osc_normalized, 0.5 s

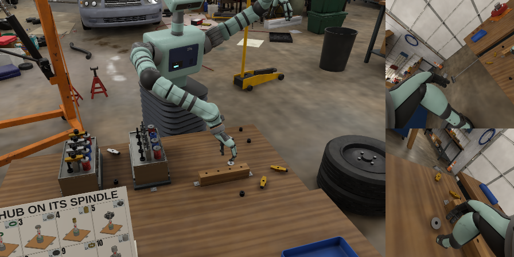R 664 -145 50, -1 0 -100, 99 16 -1, 38, tips 12 14 104, 17 64 106, 3 64 105. L 458 318 536, 0 0 -100, -100 0 0, 81, tips 13 10 103, 18 -89 104, 3 -90 105. Base. Camera 1416 -850 834, -69 48 -53, 57 82 -1

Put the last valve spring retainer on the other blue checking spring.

[0.049, 0.089, -0.068, 0.001, 0.000, 0.020, 0.07, 0.000, 0.000, 0.000, 0.000, 0.000, 0.000, 0.000, 0.000, 0.000, -0.001, 0.000, 0.000, 0.000, 0.000, 0.000, -1.00, 0.000, 0.000, 0.000, 0.000, 0.000, 0.000, 0.000, 0.000, 0.000, 0.000, 0.000, 0.000]
